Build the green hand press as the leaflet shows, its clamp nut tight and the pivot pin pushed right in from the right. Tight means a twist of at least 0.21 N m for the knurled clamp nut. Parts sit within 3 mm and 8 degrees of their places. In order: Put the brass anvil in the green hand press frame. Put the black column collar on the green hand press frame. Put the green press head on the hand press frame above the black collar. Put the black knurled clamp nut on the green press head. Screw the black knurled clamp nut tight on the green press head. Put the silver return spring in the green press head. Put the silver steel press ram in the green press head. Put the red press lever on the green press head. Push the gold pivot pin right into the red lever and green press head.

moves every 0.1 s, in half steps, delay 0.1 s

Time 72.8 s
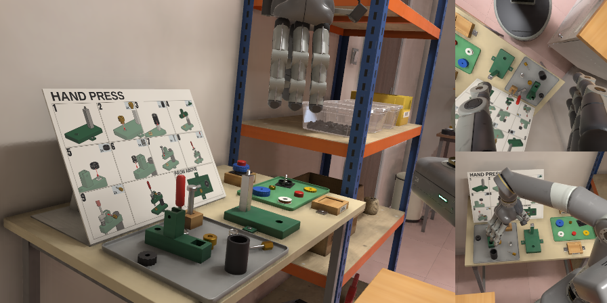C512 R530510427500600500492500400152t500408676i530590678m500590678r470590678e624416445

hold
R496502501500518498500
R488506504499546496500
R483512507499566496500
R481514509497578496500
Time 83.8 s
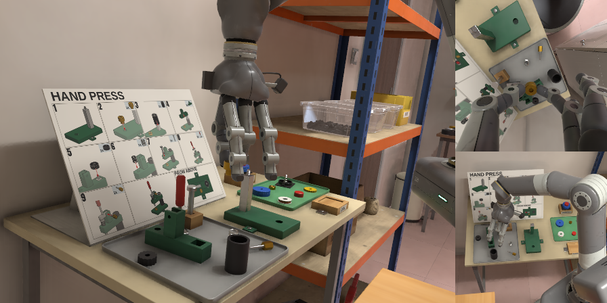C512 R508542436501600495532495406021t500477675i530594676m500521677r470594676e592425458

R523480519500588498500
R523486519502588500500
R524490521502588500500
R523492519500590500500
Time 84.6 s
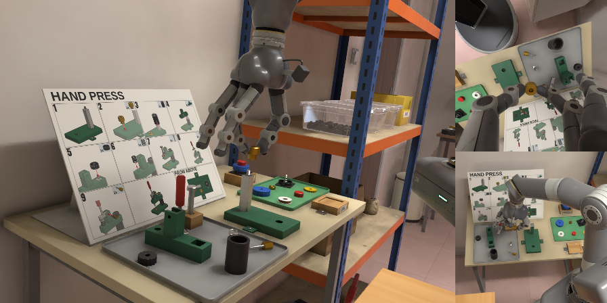C512 R518536444496600498414496450021t500477675i530594676m500521677r470594676e607419451

R523502519500590500500
R523502519500588500500
R523504519500588500500
R521508519502590500500
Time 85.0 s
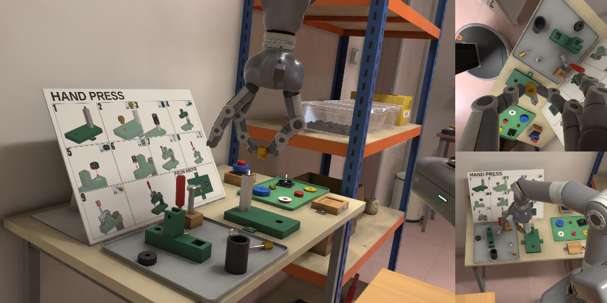C512 R523537449495600500401495517021t500477675i530594676m500521677r470594676e612418449

R521512519502588500500
R521514519500588500500
R523518519500590500500
R522526521500590500500
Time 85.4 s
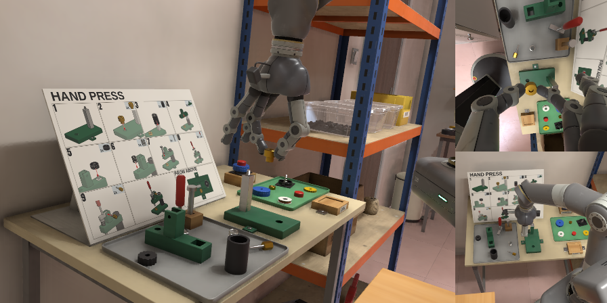C512 R528539453497600504434495575021t500477675i530594676m500521677r470594676e614418448

R521536519500590500500
R521552519500590500500
R523570519502588500500
R519590517502580500500
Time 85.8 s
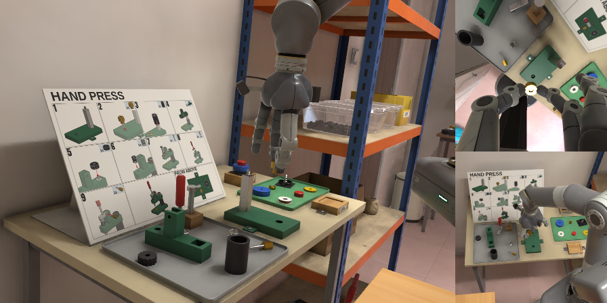C512 R533547457500600505498495600021t500477675i530594676m500521677r470594676e610418449

R517602516500570502500e433520525
R514588512500554502500e439520524
R511562508500538502500e456518513
R507532503500520502500
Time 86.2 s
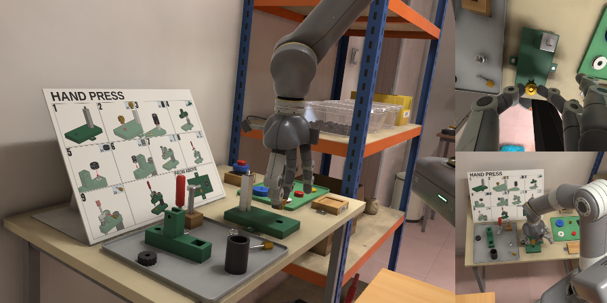C512 R536568461503600504549495587021t500477675i530594676m500521677r470594676e597422454

hold
hold
hold
R500504500500500500500
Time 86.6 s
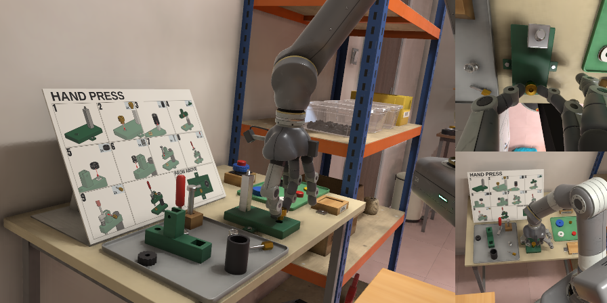C512 R537572462503600504557495582021t500477675i530594676m500521677r470594676e594423454

R500508500
R500510500
R500510498
hold
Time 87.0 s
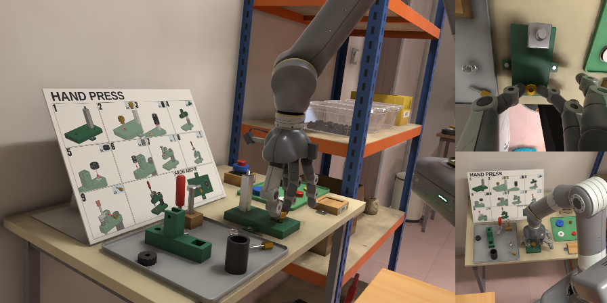C512 R537573462503600504557495582021t500477675i530594676m500521677r470594676e593424455

R500500500500502500500
hold
hold
R500504500
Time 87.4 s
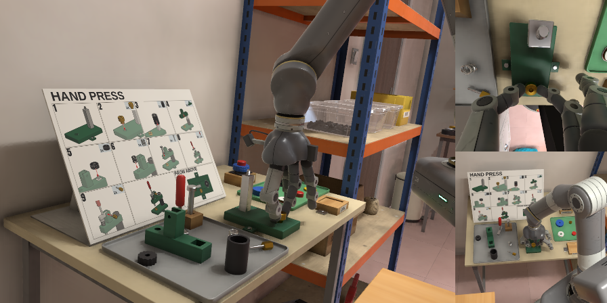C512 R537574461503600504558495581021t500477675i530594676m500521677r470594676e592424455

R500506500t500506498m500490496
R500504500t500502499m500496499
Rt500499500m500501500
Rt500498500m500502500
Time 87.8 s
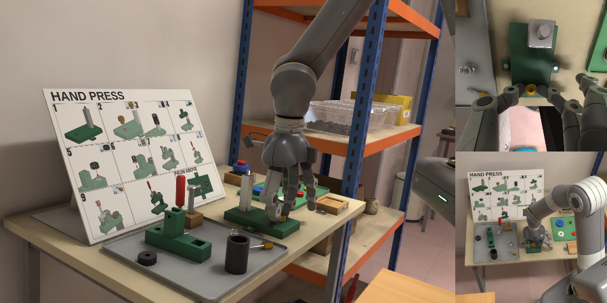C512 R537575461503600504558495581021t500477675i530594676m500521677r470594676e591425455

Rt500497500m500503500
Rt500496500m500504500
Rt500494500i500514493m500506500r500514493
Ri500517491r500517491
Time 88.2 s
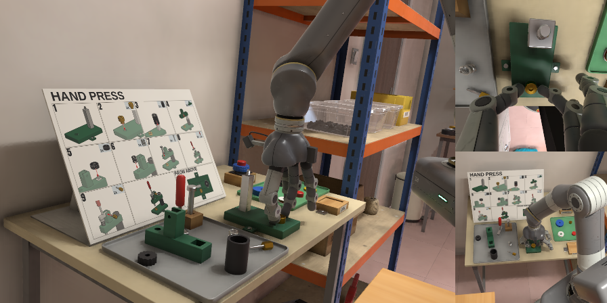C512 R537575461503600504558495581027t500474676i530594676m500524678r470594676e591425455

Ri500521488r500517490
Rt500498500i500517488r500516489
Ri500513490r500514490
Ri500508493r500511492
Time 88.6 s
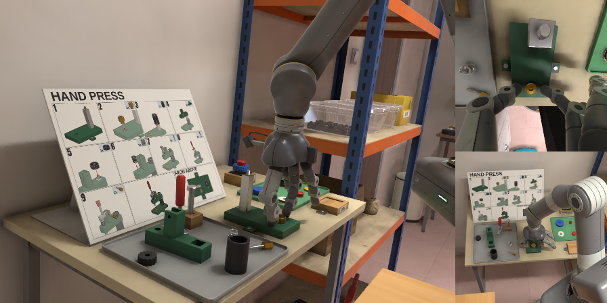C512 R537575461503600504558495581036t500469676i530616664m500529678r470613666e591425455

Rr500506495
Rm500501500
Ri500501499
R500498498t500495500m500505500r500502498
R491480483500498500500t500493500m500507500
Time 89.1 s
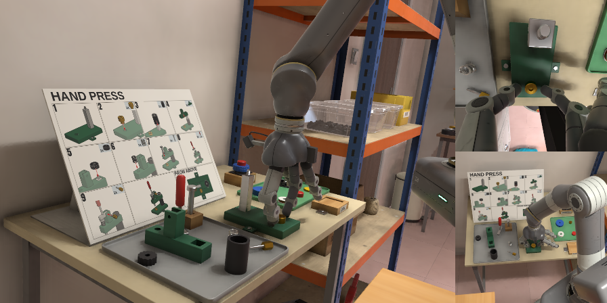C512 R537575461503600504558495581037t500469676i530624657m500529678r470623659e591425455

R482460464500496500500r500503497
R473444444500492500500
R464438429500492500500
R456442418500492500500
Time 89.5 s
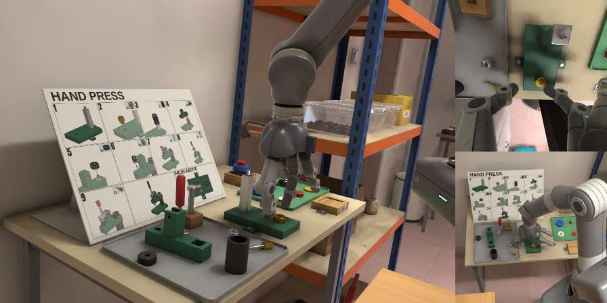C512 R534567454503600504555495583050t500462676i530624657m500536678r470622659e595423451

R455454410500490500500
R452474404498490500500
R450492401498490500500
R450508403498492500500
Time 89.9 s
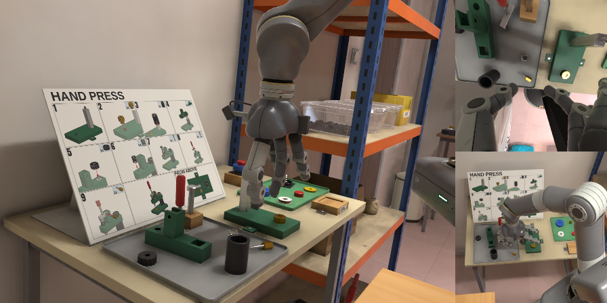C512 R524557434502600504549495587051t500462676i530624657m500536678r470622659e595423446

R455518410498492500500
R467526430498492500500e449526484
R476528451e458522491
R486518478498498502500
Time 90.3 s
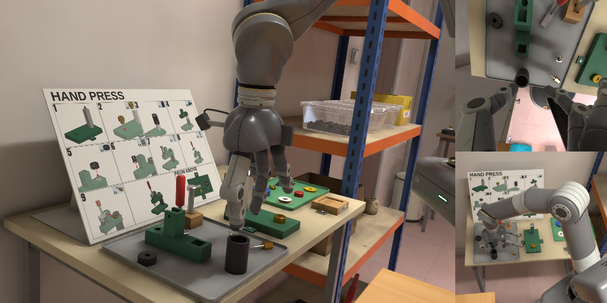C512 R515560415503600504544495590051t500462676i530624657m500536678r470622659e583428441

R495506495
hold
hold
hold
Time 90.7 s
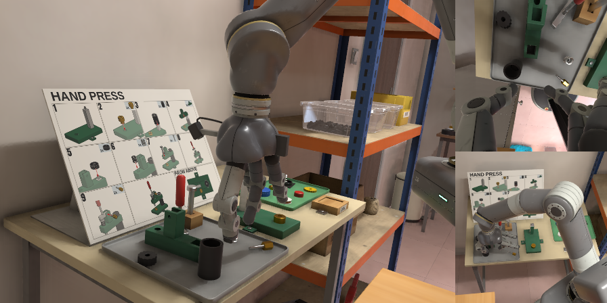C512 R513563412502600504543496590051t500462676i530624657m500536678r470622659e580430440

R489482494
R476468488
R462478480
R456500477
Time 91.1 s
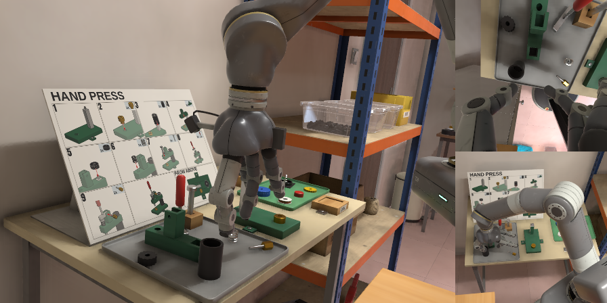C512 R510559410501600504543496590051t500462676i530624657m500536678r470622659e581430440

R460520480
R474528488
R489518494
hold
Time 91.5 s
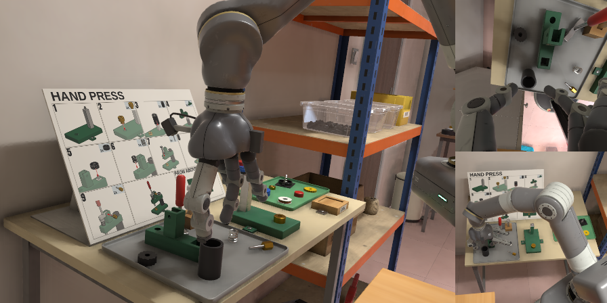C512 R502562406502600504543496590051t500462676i530624657m500536678r470622659e573435437

hold
hold
R500516500
R500532500
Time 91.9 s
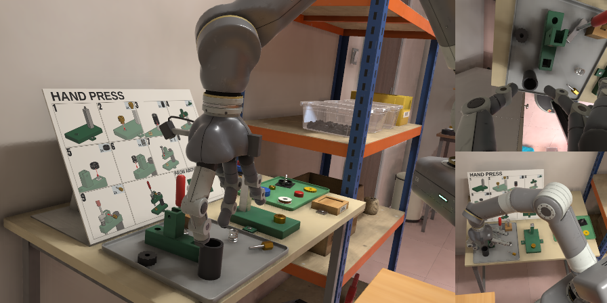C512 R502563406502600504543496590051t500462676i530624657m500536678r470622659e573435437

R500538500
R500534500
R502522500500500500500
R502510500
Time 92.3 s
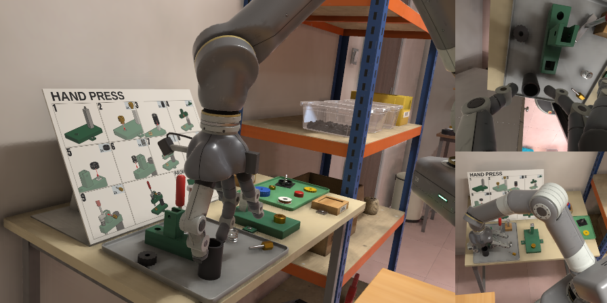C512 R502570406502600504543496590051t500462676i530624657m500536678r470622659e569438436

hold
R500500502
Rt500504500m500496500r500503497
Rt500512500m500489500
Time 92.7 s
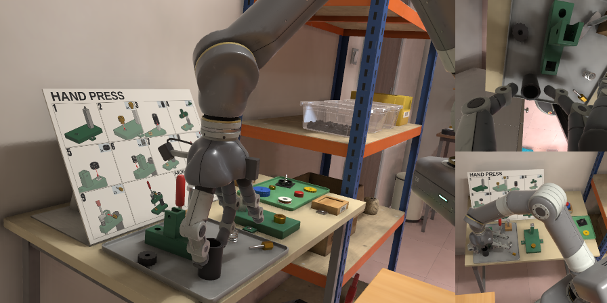C512 R502571406502600504543496590051t500462676i530624657m500536678r470622659e569438436

Rm500489500
Rt500501500m500499500r500503497
Rt500504499i500498502m500494499r500502498
Rt500507497i500493506m500488496r500499501
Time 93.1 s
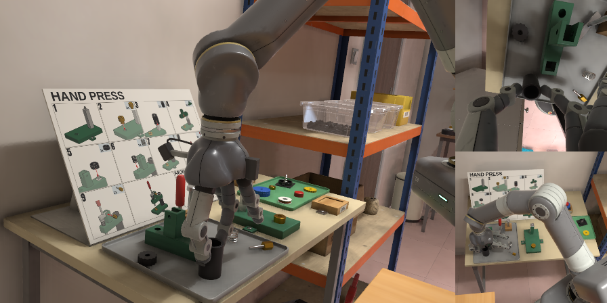C512 R502571406502600504543496590036t500469676i530624657m500529678r470621660e569438436

Rt500513496m500481494r500495504
R500496500i500492506r500492506
R500492500t500511497i500492506m500484495r500491506
R500476500i500492506r500492506
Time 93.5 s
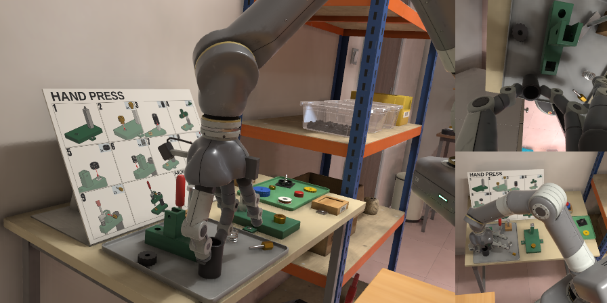C512 R502571406502600504543496590031t500471675i530616664m500526677r470615665e569438436

R500462500i500492505r500492505
R500458500i500492505r500492505
R500462500i500492505r500496502
R500478500i500492505r500495502
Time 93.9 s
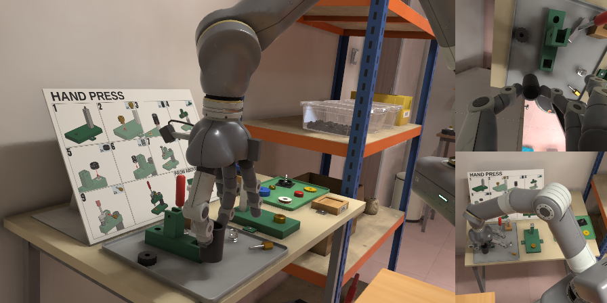C512 R502563406502600504543496590031t500471675i530607670m500526677r470605672e572435436

Ri500492504r500495502
R500500500r500494503
Ri500496502r500494503
R501496504i500496502r500494503
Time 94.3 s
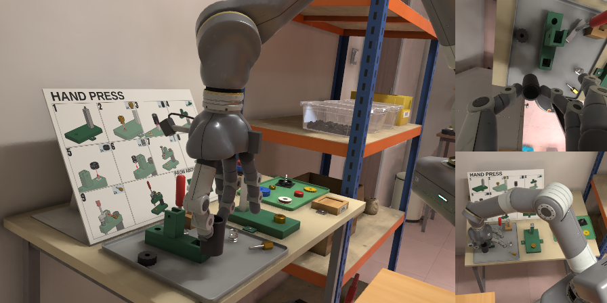C512 R502561406502600504543496590031t500471675i530598675m500526677r470599674e574434437

R505478517500502500500
R510458535
R514436552500504500500
R516422564500506500500e554468532
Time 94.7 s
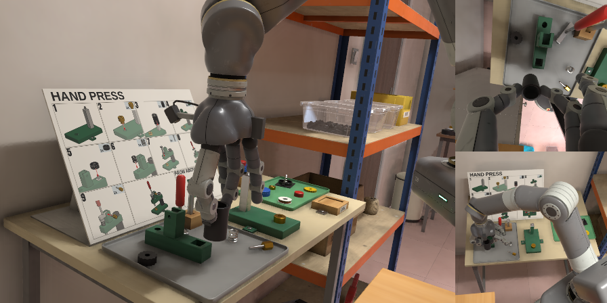C512 R503555411502600504544496590031t500471675i530595677m500526677r470594677e577432439

R518418574502506498500
R521424582502506498500
R523436590500506498500
R524450599500506498500
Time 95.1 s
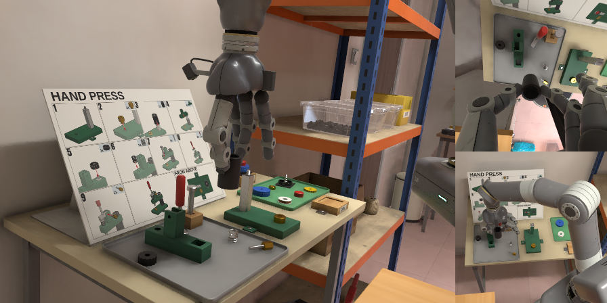C512 R507538428502600504548496588031t500471675i530595677m500526677r470594677e590425445

R525470607502506498500
R528486609502506500500
R528496609502506500500
R528502609502508498500
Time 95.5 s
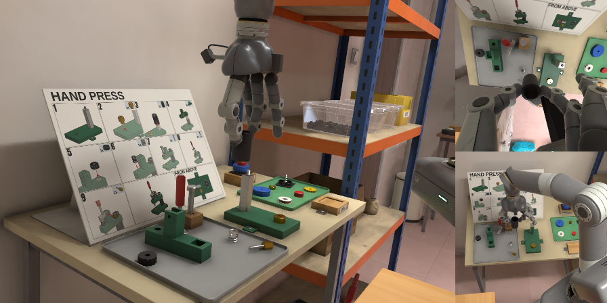C512 R513532451502600504552496585031t500471675i530595677m500526677r470594677e600421449

R527516605500508498500
R523528594500506500500
R516540560502506500500
R508548525
